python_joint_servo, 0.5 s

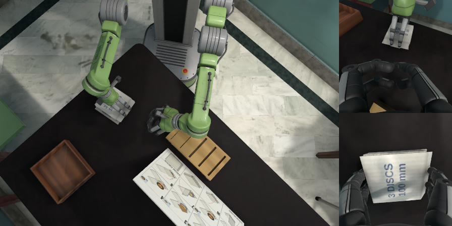R joints -2 9 68 25 46 -126 -18, 592 -175 871, 2 3 -100, 43 90 4, 126, tips 19 -69 148, 18 78 144, -18 78 144, -18 -68 149. L joints 0 41 41 12 89 -121 38, 644 18 951, -11 -72 -68, -99 15 0, 0, tips 0 0 147, 18 -11 108, -18 -11 108, -18 11 108. Torso joints 677. Base. Camera 810 119 1951, -19 -3 -98, -18 98 1
right.servo_j([-0.029, 0.161, 1.184, 0.438, 0.806, -2.196, -0.317])
right.gripper.move(0.126)
right.move_thumb(0.019, -0.069, 0.148)
right.move_index(0.018, 0.078, 0.144)
right.move_middle(-0.018, 0.078, 0.144)
right.move_ring(-0.018, -0.068, 0.149)
left.servo_j([0.004, 0.708, 0.711, 0.202, 1.548, -2.119, 0.660])
left.gripper.move(0.000)
left.move_thumb(0.000, 0.000, 0.147)
left.move_index(0.018, -0.011, 0.108)
left.move_middle(-0.018, -0.011, 0.108)
left.move_ring(-0.018, 0.011, 0.108)
torso.move(0.677)
base.move(0.000, 0.000, 0.000)

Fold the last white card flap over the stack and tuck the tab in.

right.servo_j([-0.076, 0.231, 1.124, 0.394, 0.738, -2.207, -0.278])
right.move_thumb(0.019, -0.079, 0.145)
right.move_index(0.018, 0.077, 0.146)
right.move_middle(-0.018, 0.075, 0.146)
right.move_ring(-0.018, -0.079, 0.144)
left.servo_j([0.004, 0.710, 0.709, 0.202, 1.548, -2.119, 0.660])
left.move_middle(-0.018, -0.012, 0.109)
left.move_ring(-0.018, 0.011, 0.109)
